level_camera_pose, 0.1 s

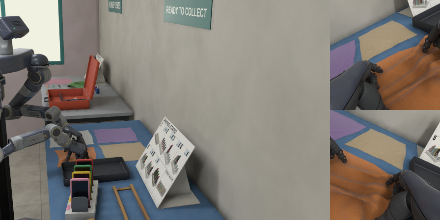R -427 807 1778, -7 96 27, 96 -1 28, 67, tips 15 -12 123, 15 98 126, 6 43 74, -9 40 66, -21 39 60. L -473 808 1921, 8 96 -27, -96 0 -27, 69, tips 16 9 123, 15 -106 124, 6 -43 74, -10 -40 66, -21 -39 59. Base. Camera 820, 1 28 96, 100 -4 0
R393702694493596527596499528067t500500500i500500500m500500500r500500500l500500500 L382702730508596473404500473069t500500500i500500500m500500500r500500500l500500500 B500500500

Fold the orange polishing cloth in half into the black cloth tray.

R393702694493596527596499528052t500501500i500493501r500501499 L382702730509596474404502473067t500498500
